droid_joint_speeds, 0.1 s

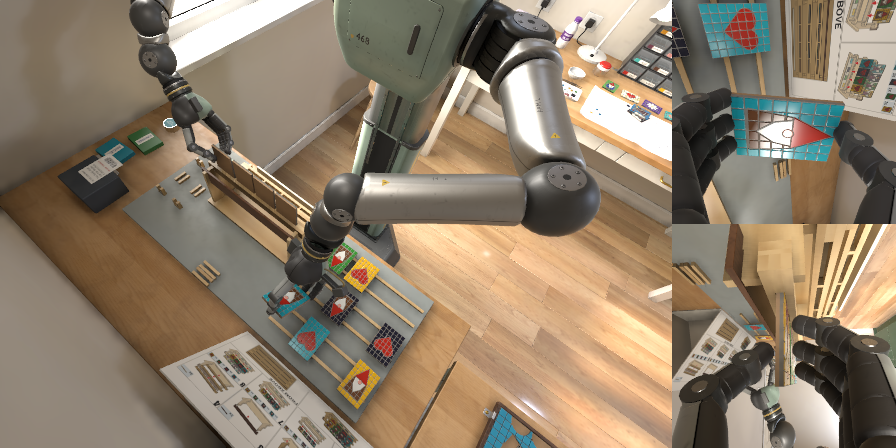R joints 101 77 -120 115 -38 26 -45, 457 -236 1080, 9 71 -70, -100 8 -5, 15, tips 0 -18 145, 23 16 147, 0 15 146, -23 16 146. L joints 93 35 -108 103 -60 -24 -35, 616 144 1041, 44 -4 -90, 88 -16 44, 83, tips 0 51 145, 23 -49 146, 0 -49 146, -23 -49 146. Torso joints 885. Base. Camera 776 296 1742, -45 -23 -86, -60 79 11

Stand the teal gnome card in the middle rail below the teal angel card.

[0.23, 0.08, 0.19, 0.02, -0.39, 0.23, 0.17, 0.86, 0.000, 0.000, 0.000, 0.000, 0.000, 0.000, 0.000, 0.000, 0.000, 0.000, 0.000, 0.000, 0.22, 0.23, 0.06, 0.63, -0.03, -0.63, 0.13, 0.46, 0.000, 0.000, 0.000, 0.000, 0.000, 0.000, 0.000, 0.000, 0.000, 0.000, 0.000, 0.000, 0.000, 0.000, 0.000, 0.00]
